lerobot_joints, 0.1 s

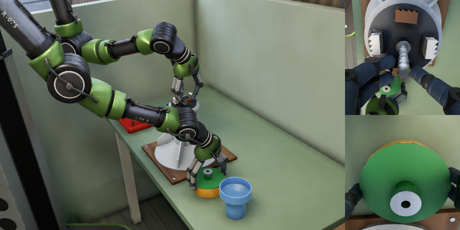R joints -19 21 41 21 -24 151, 570 -36 44, 0 0 -100, -85 -53 0, 100, tips 0 -57 145, 12 60 147, -12 60 147. L joints -18 1 103 -30 -78 -130, 508 137 249, 0 0 -100, 85 53 0, 19, tips 0 18 145, 12 -17 147, -12 -18 147. Torso joints 758. Base. Camera 580 -921 759, -11 87 -47, 99 8 -8
{"right_j1.pos": -19.0, "right_j2.pos": 20.8, "right_j3.pos": 40.9, "right_j4.pos": 20.6, "right_j5.pos": -23.6, "right_j6.pos": 151.0, "right_grip.pos": 79, "right_thumb_x.pos": 0.0, "right_thumb_y.pos": -56.6, "right_thumb_z.pos": 145.5, "right_index_x.pos": 11.5, "right_index_y.pos": 60.3, "right_index_z.pos": 146.5, "right_middle_x.pos": -11.5, "right_middle_y.pos": 60.3, "right_middle_z.pos": 146.5, "left_j1.pos": -18.3, "left_j2.pos": 1.1, "left_j3.pos": 103.1, "left_j4.pos": -30.3, "left_j5.pos": -77.9, "left_j6.pos": -130.2, "left_grip.pos": 15, "left_thumb_x.pos": 0.0, "left_thumb_y.pos": 18.1, "left_thumb_z.pos": 145.5, "left_index_x.pos": 11.5, "left_index_y.pos": -17.5, "left_index_z.pos": 146.8, "left_middle_x.pos": -11.5, "left_middle_y.pos": -17.7, "left_middle_z.pos": 146.8, "t1.pos": 758.2, "forward.pos": 0.0, "left.pos": 0.0, "turn_left.pos": 0.0}

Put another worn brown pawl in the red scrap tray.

{"right_j1.pos": -19.0, "right_j2.pos": 20.8, "right_j3.pos": 41.0, "right_j4.pos": 20.6, "right_j5.pos": -23.7, "right_j6.pos": 151.0, "right_grip.pos": 67, "right_thumb_x.pos": 0.0, "right_thumb_y.pos": -37.2, "right_thumb_z.pos": 146.3, "right_index_x.pos": 11.5, "right_index_y.pos": 45.0, "right_index_z.pos": 147.8, "right_middle_x.pos": -11.5, "right_middle_y.pos": 45.6, "right_middle_z.pos": 147.8, "left_j1.pos": -18.3, "left_j2.pos": 1.2, "left_j3.pos": 104.8, "left_j4.pos": -30.2, "left_j5.pos": -79.4, "left_j6.pos": -131.1, "left_grip.pos": 2, "left_thumb_x.pos": 0.0, "left_thumb_y.pos": 13.7, "left_thumb_z.pos": 144.0, "left_index_x.pos": 11.5, "left_index_y.pos": -14.1, "left_index_z.pos": 145.3, "left_middle_x.pos": -11.5, "left_middle_y.pos": -14.3, "left_middle_z.pos": 145.3, "t1.pos": 758.3, "forward.pos": 0.1, "left.pos": 0.0, "turn_left.pos": 0.0}
